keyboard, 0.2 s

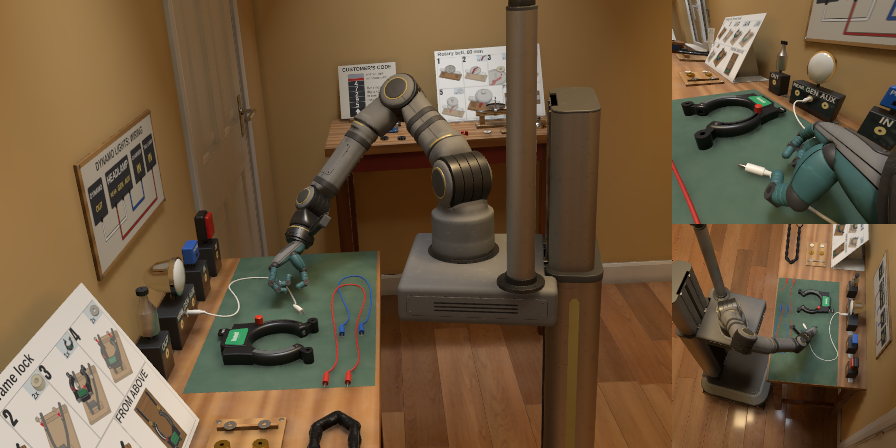R -152 707 1475, 21 82 -53, -93 0 -38, 10, tips 15 23 91, 15 56 92, 5 36 62. Base. Camera 738, -3 35 94, 100 8 0

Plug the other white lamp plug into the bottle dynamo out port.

> d3 f6 s8 i1 q3 j1
